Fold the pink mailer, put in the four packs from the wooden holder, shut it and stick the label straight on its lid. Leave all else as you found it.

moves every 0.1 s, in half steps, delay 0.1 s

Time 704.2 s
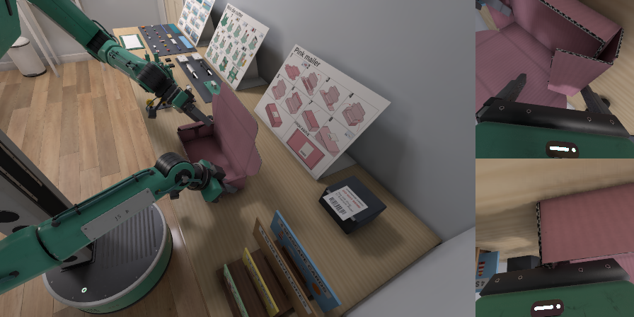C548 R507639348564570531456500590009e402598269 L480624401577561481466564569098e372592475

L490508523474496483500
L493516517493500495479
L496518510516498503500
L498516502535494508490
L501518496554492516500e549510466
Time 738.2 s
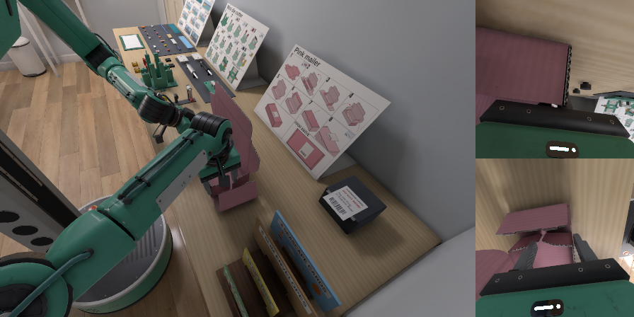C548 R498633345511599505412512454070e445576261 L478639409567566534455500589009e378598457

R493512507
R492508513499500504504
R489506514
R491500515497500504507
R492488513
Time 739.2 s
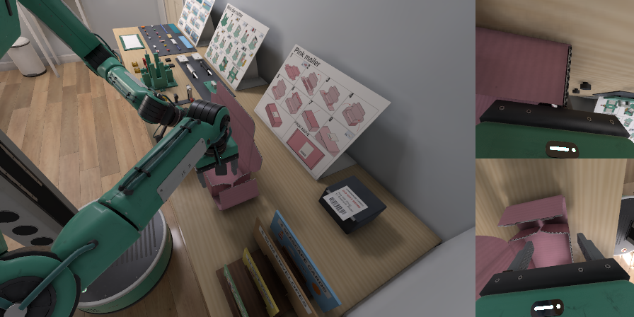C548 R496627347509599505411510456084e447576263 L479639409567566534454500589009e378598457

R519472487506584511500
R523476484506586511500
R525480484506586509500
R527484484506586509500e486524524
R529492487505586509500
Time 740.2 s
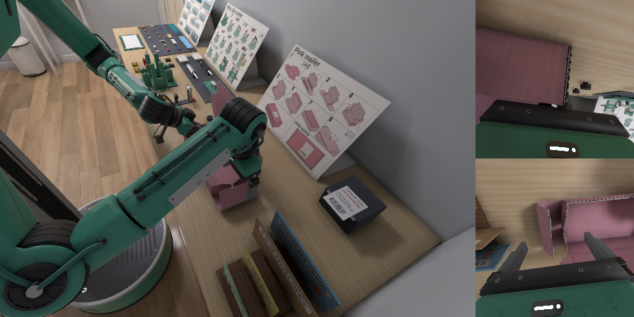C548 R509622342500600510449491586110e441586276 L479639409567566534454500589009e378598457

hold
hold
R502500500
hold
R502506502
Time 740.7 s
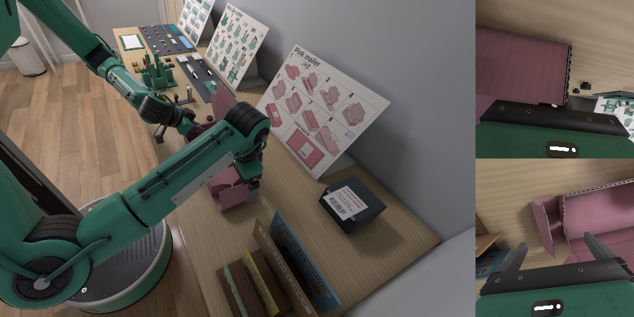C548 R511624343500599511455491589110e441587277 L479639409567566534454500589009e378598457

R508538510501498496500
R515570519501498492500
R514576525503498492500
R511560528503500494500
R503536527
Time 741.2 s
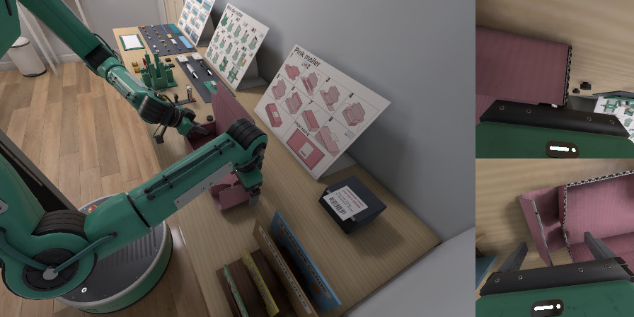C548 R514637347504599512454491588110e440589281 L479639409567566534454500589009e378598457

R496514524500500498500
R495494515503500496500
R496480511507500493500
R494472511512502492500
R491470515516502489500
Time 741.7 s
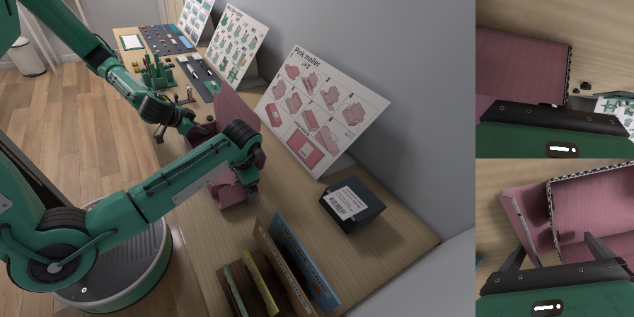C548 R513638351508598516454490588110e438591283 L479639409567566534454500589009e378598457

R491470519521504485500
R488470522525504484500
R487468526533506484500
R487466526541510485500
R488466522549512488500
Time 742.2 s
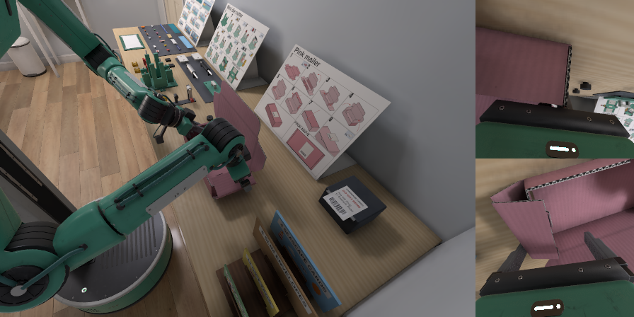C548 R510629357523589538455475586110e429594277 L479639409567566534454500589009e378598457

R491468517554512493500
R497472508557514500500
R502476498558514506488
R508488489553510511500
R511498482544508514468e474510508
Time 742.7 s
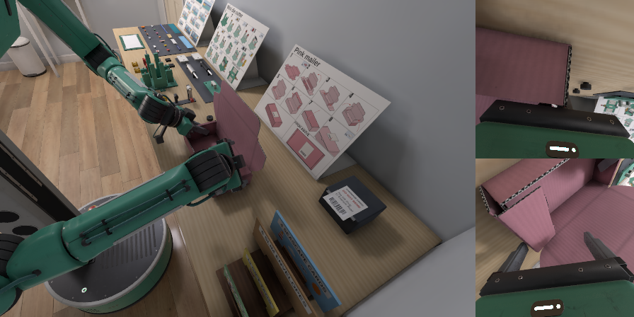C548 R509621358531561573465436568099e412598273 L479639409567566534454500589009e378598457

R512508480527506509500
R507516485508502501479
R503518492488502490500
R500518498471504479490
R497520504453506467500
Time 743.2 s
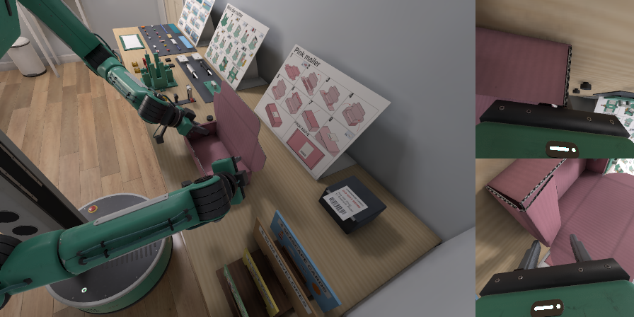C548 R512625354534553578467430563049e408599274 L479639409567566534454500589009e378598457

R494520509440506459500
R494520511439504457500e469520537
R496522511442504459494e465524551
R497528508451502465500
R497532504462500473490
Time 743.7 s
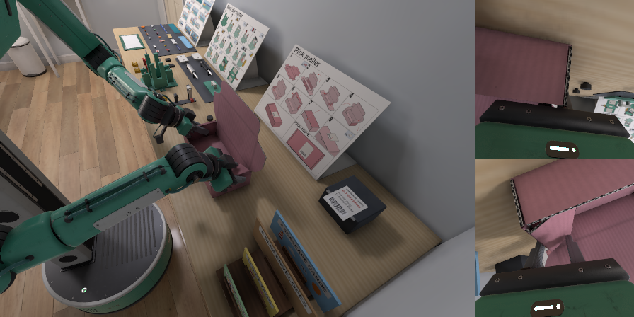C548 R511630356560567544454484587042e402603279 L479639409567566534454500589009e378598457

R503532494
R503532494500500502477
R504522490509502506500
R498518502511500508493
R497512504500500502494
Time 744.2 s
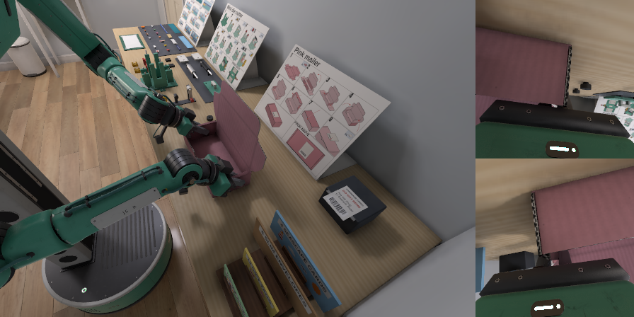C548 R513636353565566538454494589011e399603281 L479639409567566534454500589009e378598457

R497512504488498498495
R497512504490498498495
hold
hold
R500510500494500499510
R503512496488500498509
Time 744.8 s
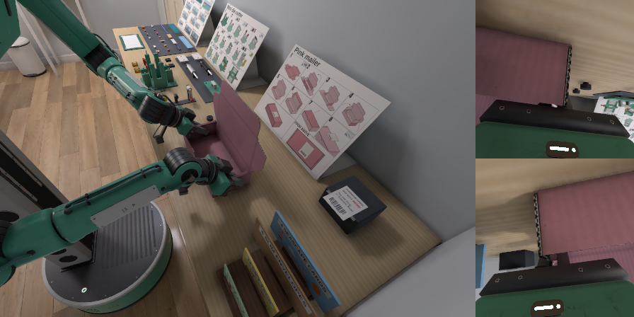C548 R513636352567566534454500589009e399604282 L479639409567566534454500589009e378598457

R505514495482500499500
R503514492482500501500
R503516494486500498500
R505518497493500495500
R504522499499500492500
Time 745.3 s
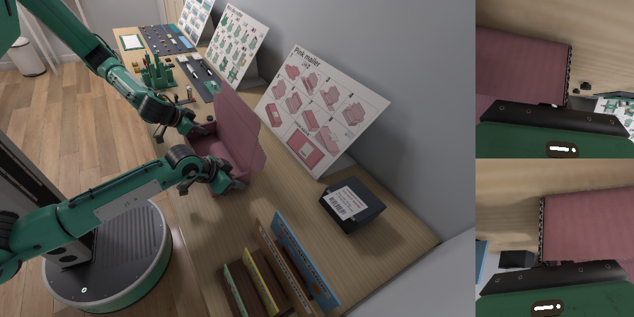C548 R513638351567569526454512588018e399604284 L479639409567566534454501589009e378598457

R504524499502500490500
R504528499501500492500
R504530499503500492500
R504534499
R506538499504500490500
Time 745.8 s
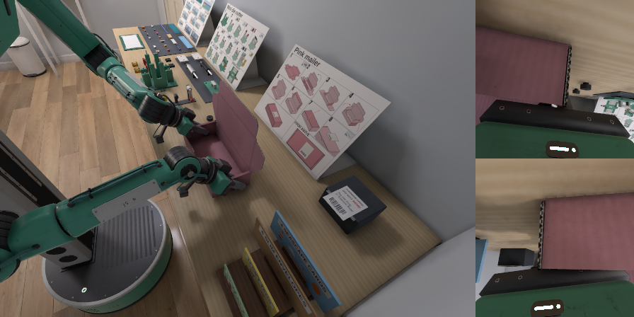C548 R513639352569567526453514587018e399604284 L479639409567566534454501589009e378598457

R506542499506500489500
R506544499506500489500
R507546497
hold
hold
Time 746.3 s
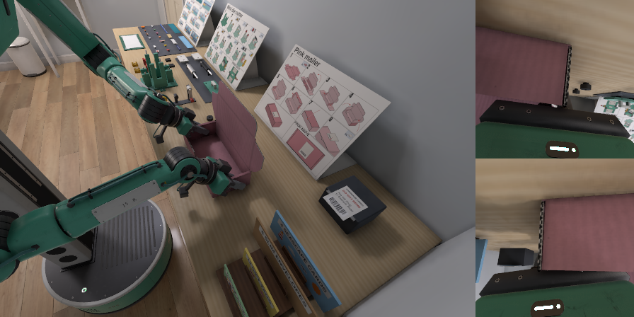C548 R513639352569567527453514587018e399604284 L479639409567566534454501589009e378598457

R506542499
R504534499508502491500
R502526498507502495505
R500514498511502498500
R500502498514502498500
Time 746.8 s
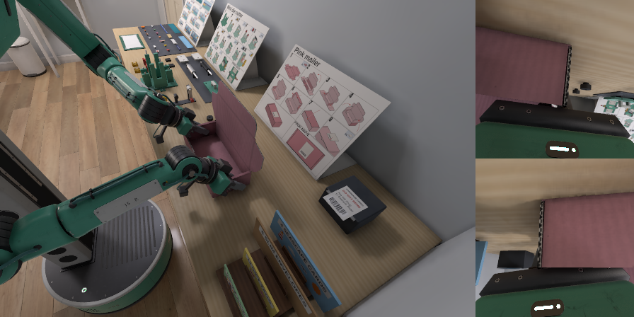C548 R512639352567570527453512587023e400604284 L479639409567566534454501589009e378598457

R500492500518502499500
R500484502518502499500
R500486502
R500494502507500497500
hold
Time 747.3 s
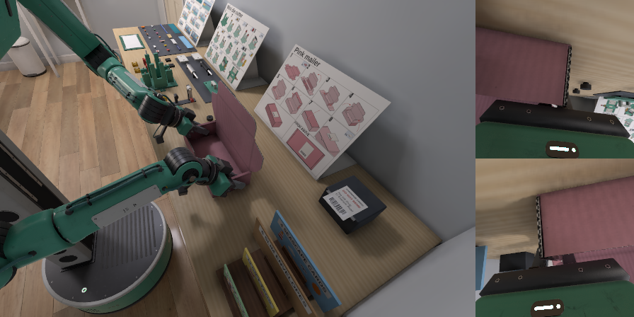C548 R512637352565568534454501589023e399604281 L479639409567566534454500589009e378599457

hold
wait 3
R502502500
hold
hold
hold
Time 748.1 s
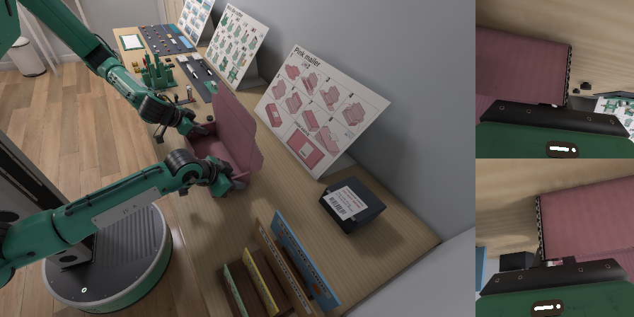C548 R513637352566567534454500589023e399603281 L479639409567566534454500589009e378598457

R500498500500500500508 L500512502500500502521
R500494500 L500504502
R496482499 L498484502500502500500
R490468498 L494460499
R487448496 L487442494
R483436491500502500504 L481434493500500500500e507494507
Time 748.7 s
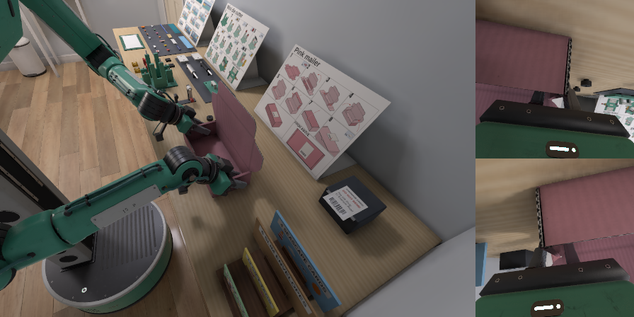C548 R512634352566567535454500589031e399603280 L479636409566567534455500589030e378598458

R489432484500506502500 L481434493502504502500e512490514
R496434475501514508500 L485436495503512509500
R508442453506536521500 L487430496506534521500
R517454428510558534500 L485422495510554534500
R521468414513570541500 L482418497512564539500e556444563
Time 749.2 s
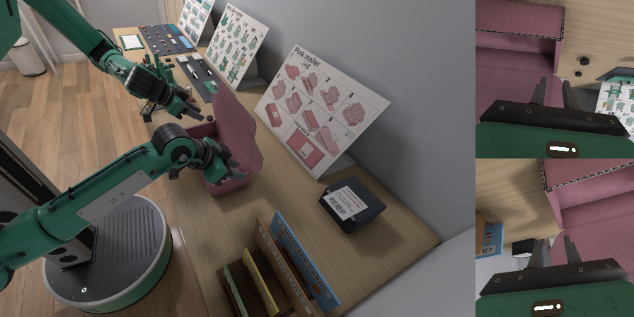C548 R511617345564571527466495594035e400603281 L475618407565571527466495594030e381595463

R522478408513572543500 L485418495511566541500e567436556
R527486405513574543500 L492416490513568541500
R533490406513574543500 L500416488513568543500
R538494409513572543500 L515418484513566543500
R540496410512572545500 L527420482511566543500e607404503
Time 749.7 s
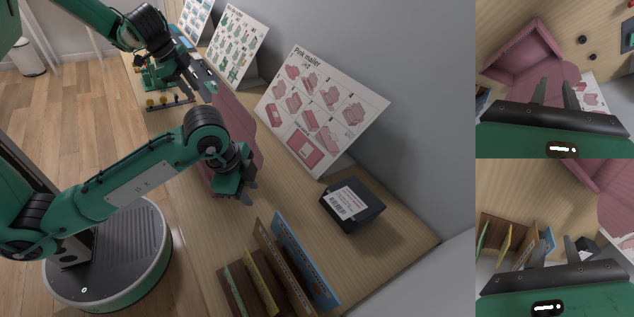C548 R518611321541591502535482592035e415604297 L472596406544590502531483594030e399579475

R542498412512572545500 L538424482511566543500e616366512
R543498414511570541500 L545430488511564541500e610338511
R542498414507554532500 L557442498510558536500e592344496
R539502417505534519500 L564460505509548530500e571376478
R527512438503516509500 L553478509505528517500e547418476
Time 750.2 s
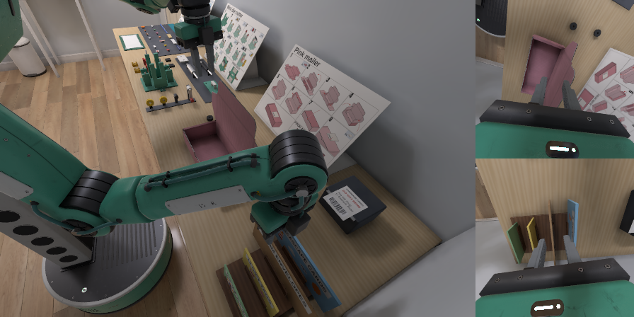C548 R530611297504600499585498552035e442593303 L484578402507600497582496557030e427544476

R514518466 L539490511e520460487
R502512490 L518496511e507486495
hold
hold
R498498500 L498500500500500500500
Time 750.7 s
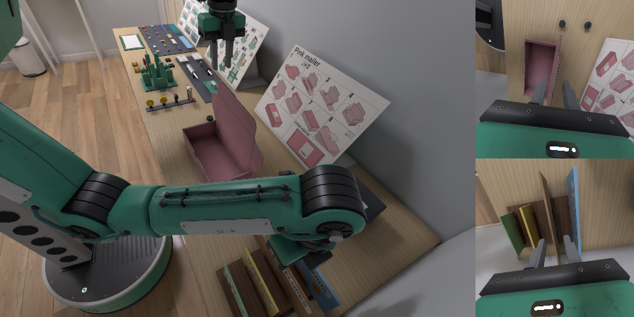C548 R534614288500600500589500546035e446589299 L493575404499600499589502546030e433533473

hold
hold
hold
R495494503 L495496503
R495494503 L493496503
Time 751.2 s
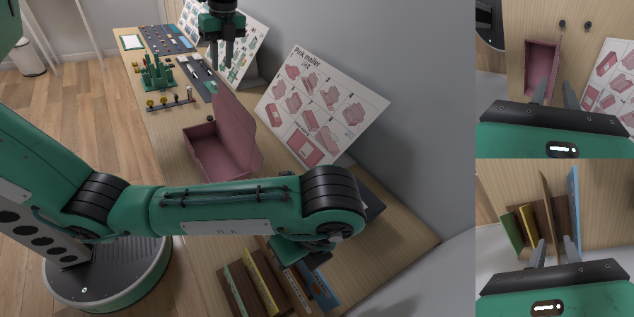C548 R534614288500600500589500546035e446589299 L494575403499600499589502546030e433533473

hold
hold
hold
R496510501500502500500
R494524501
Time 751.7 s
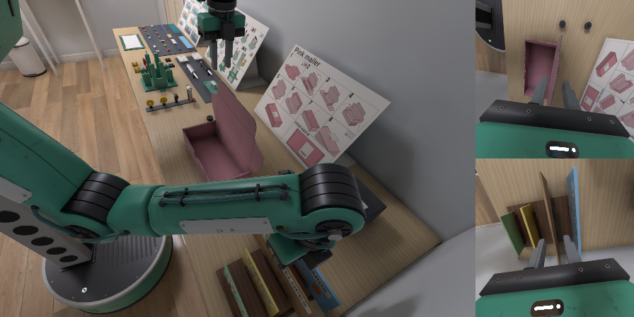C548 R534614288500600500589500546035e446589299 L493575404499600499589502546030e433533473

R494532501
R496530501
R498524502
R498516502
hold
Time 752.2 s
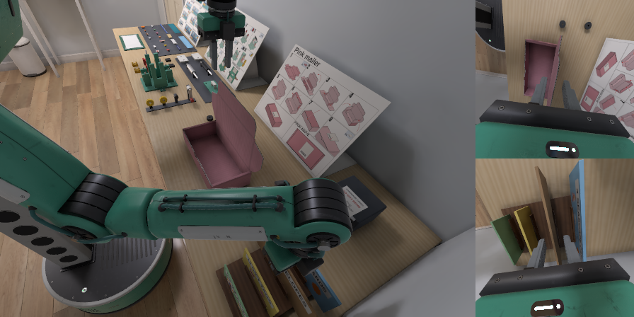C548 R534622288499600500589500545035e444591300 L493575404499600499589502546030e433533473

hold
R498498502500500498466
hold
R498498502500500500500
hold
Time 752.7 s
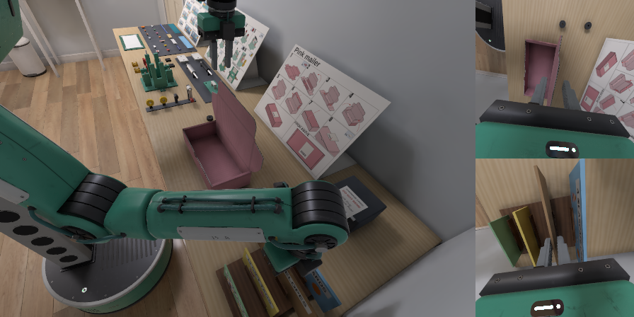C548 R534623288500600500589500545004e443591300 L493575404499600499589502546030e433533473

hold
hold
R498496500e501496480
Re499494449
Re498488431
Re499482427
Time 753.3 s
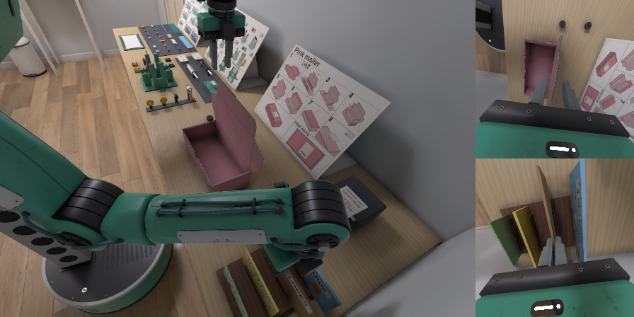C548 R534623288500600500589500546003e443591295 L493575404499600499589502546030e433533473

Re501478427
Re504474430
Re506468430
Re508464432
Re511460435
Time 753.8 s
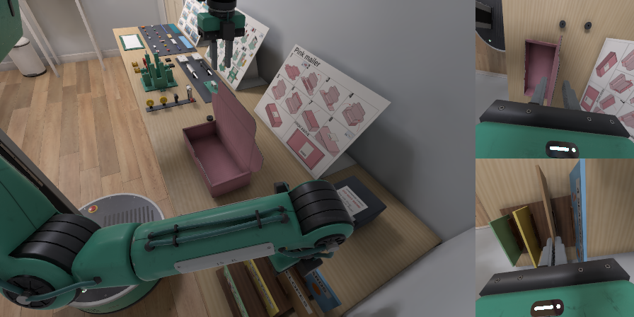C548 R534623288500600500589501546003e443585275 L493575404499600499589502546030e433533473

Re513456439
Re514452444
Re517448448
Re518446452
Re519444459
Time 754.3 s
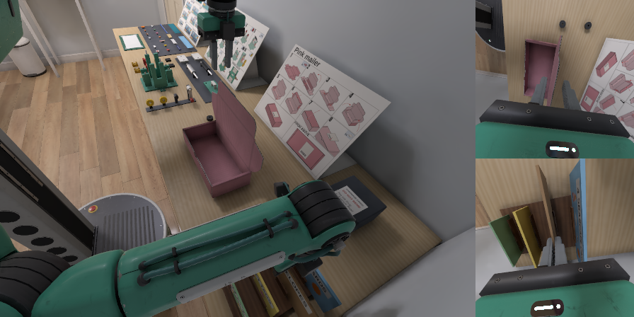C548 R534623288499600500589501546003e445573258 L493575404499600499589502546030e433533473

R500488500e520446465
R500454500e517454473
R497414504e514462480
R488388522500500498500
R476388545503500496500e512470488
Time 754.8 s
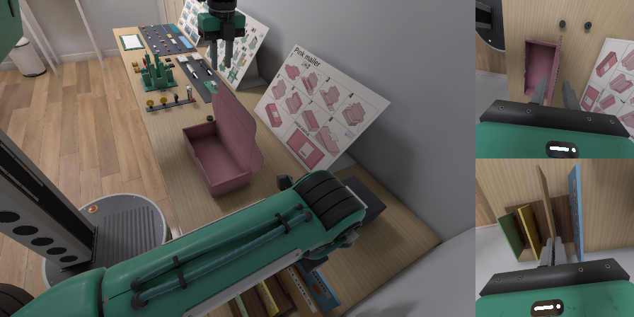C548 R534614288500600500589500546003e449560248 L493575404498600499589502546030e433533474

R458426578506500489500e502488490
R445466606509500483500
R438496623512500480500
R439506627512500478500
R441516626512500478500
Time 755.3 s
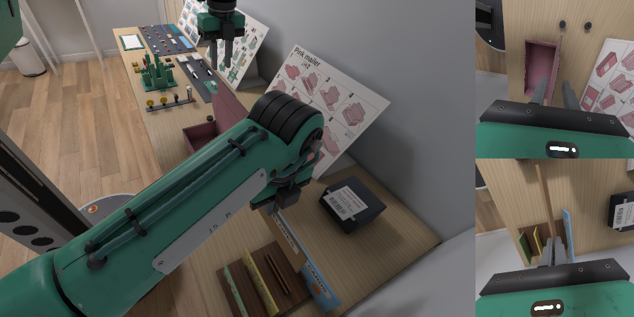C548 R523598310512599506588487545003e447560246 L493575404499600499589502546030e433533474

R444520624512500478500
R443522626512498478500
R443522626512498478500
R445520626512500478500
R444520624512500478500
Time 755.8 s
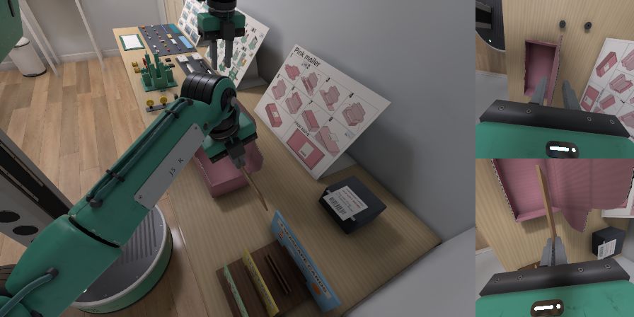C548 R508604344532593516583464543003e443575258 L493575404499600499589502546030e433533473

R442520624512498478500
R443518618512498478500
R451512595509500483500
R464506565506500489500e486524544
R480504533e496508522
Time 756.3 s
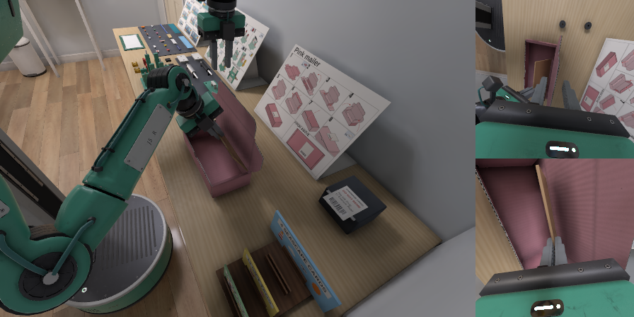C548 R494609375549584525574445538003e437590277 L493575404499600499589502546030e433533473

R492502509502500498500
hold
hold
hold
hold
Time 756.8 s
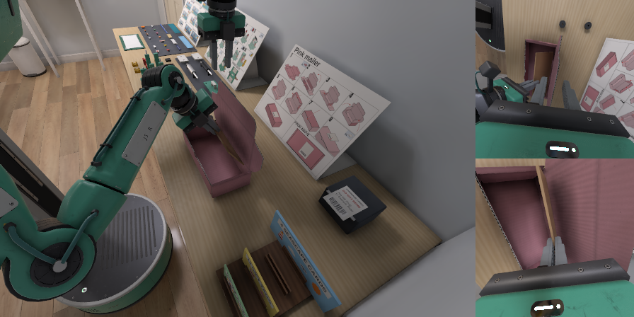C548 R492610379551582527573443537003e436591279 L493575404499600499589502546030e433533473

hold
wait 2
R496524497503500492500
R494550497506500487500
R490566496507500483500
R490568496509500481500e457510476
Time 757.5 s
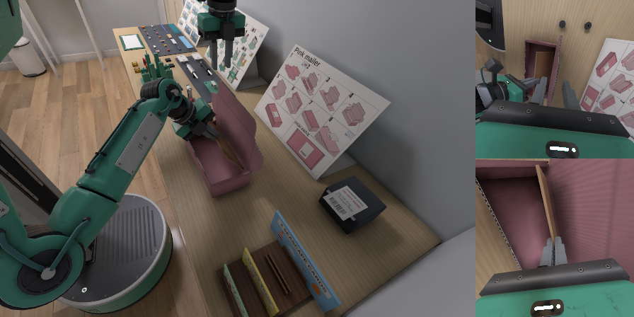C548 R492617378555578529570438535003e432593277 L493575404499600499589502546030e433533473

R492558497509498485500
R494538499504498490523
R496514499500500500500
R494498499494500511529
R494500497485500530500
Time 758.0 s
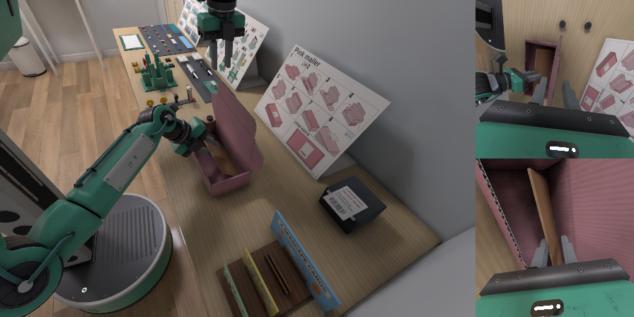C548 R490628378561573532565432533036e424594273 L493575404499600499589502546030e433533473

R492512497475502548506e561492547
R490528498470500558500e564490562
R487540496470500558500e555492567
R481540495473500552500
R481528493478500543500
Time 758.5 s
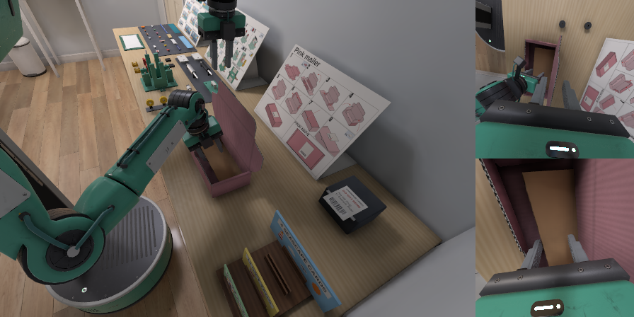C548 R488636376517598509587481545050e438593288 L493575404499600499589502546030e433533473

R487476494487500526500
R497424491494500511484
R515402472e537474488
R534406443498500502500
R554434412
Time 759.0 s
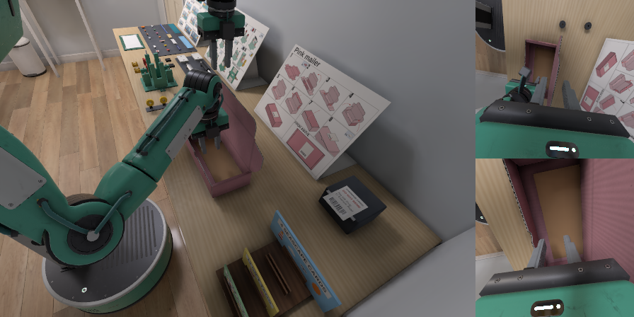C548 R489622372505600503589494546034e444590290 L493575404499600499589502546030e433533473

R566466392499502504500
R569482384
R569484384498500502500e512458429
R569482386498500502500
R571482387498500502500
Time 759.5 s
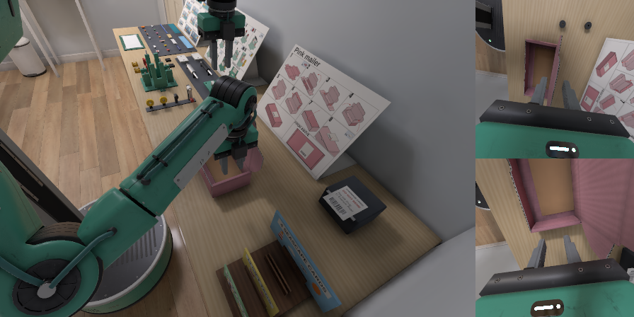C548 R507614343502600502589497546034e448580272 L493575404499600499589502546030e433533473

R572486389498500502500
R576490391498500502500
R583492395498500502500
R587496397498500502500
R589498400
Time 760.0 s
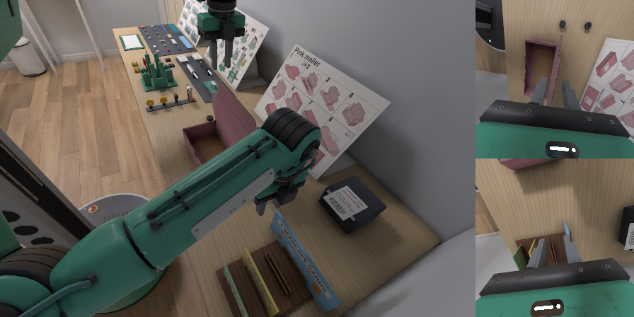C548 R528612313500600500589500546034e451570260 L493575404499600499589502546030e433533473

R583500407e536464504
R561510429
R536518458
R513514484
hold
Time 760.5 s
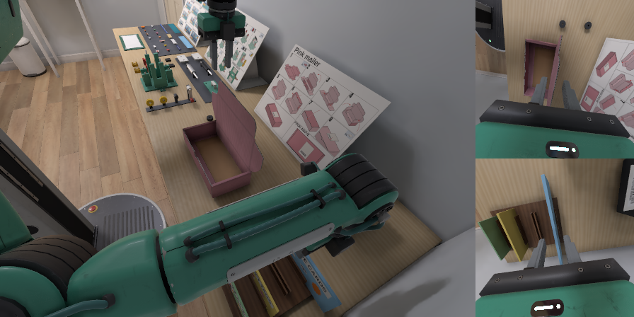C548 R546615294499600500589500546034e457563260 L493575404499600499589502546030e433533474

hold
hold
hold
hold
R497512506
R499524508
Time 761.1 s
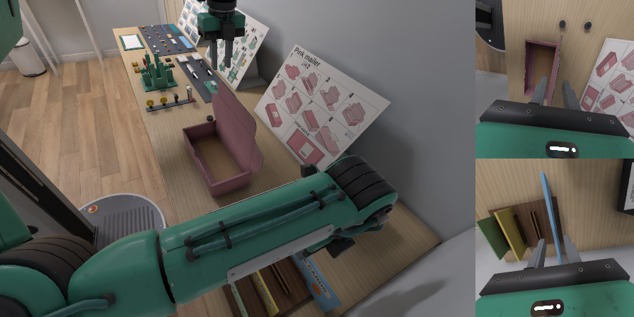C548 R546615294500600500589500546034e458563260 L493575404499600499589502546030e433533474

R497530506
R498530502
R496524501
R498514502
R498506502
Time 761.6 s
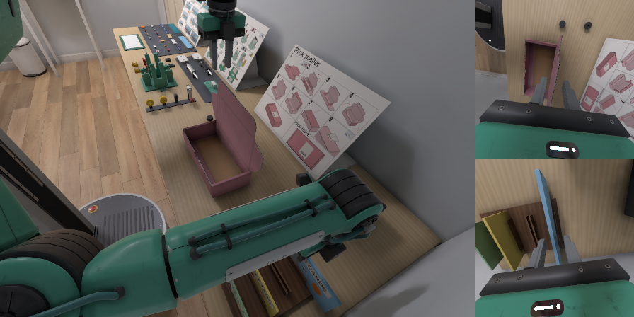C548 R546623295500600500589500546034e457565263 L493575404499600499589502546030e433533474

hold
hold
R498496500500500500466
hold
hold
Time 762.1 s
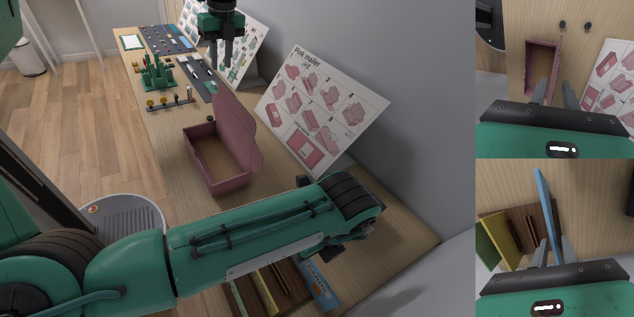C548 R546624295500600500589500546015e457565263 L493575404499600499589502546030e433533474

hold
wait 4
R497496504
hold
hold
hold
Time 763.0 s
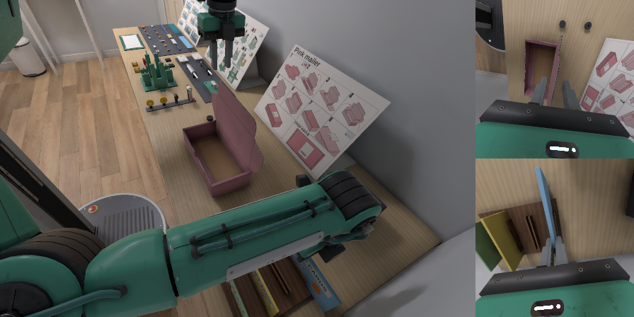C548 R546624295500600500589500546005e457565263 L493575404499600499589502546030e433533473

R498454502
R495412505
R476396522
R449408546503502496500e492488476
R425442568506500489500
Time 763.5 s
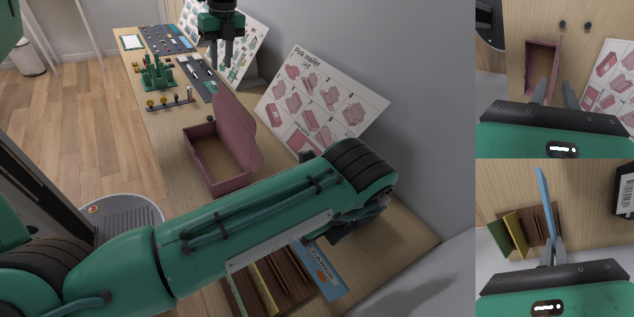C548 R543607298501600500589499545005e457562260 L493575404499600499589502546030e433533474

R410476586509500483500
R407500599511500482500
R416506609512500480500
R427512617512500478500
R434512620512500478500
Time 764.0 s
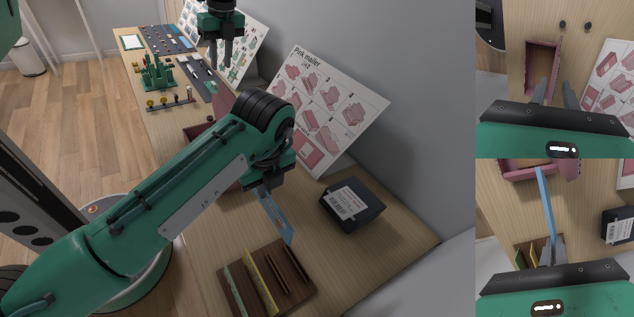C548 R521604323518598509587480544005e446569254 L493575404499600499589502546030e433533474

R438512621514498478500e481548541
R438514621512498478500e482546548
R438514619512500478500e482548556
R438512621512500478500e479550563
R438512621512498478500e475552571
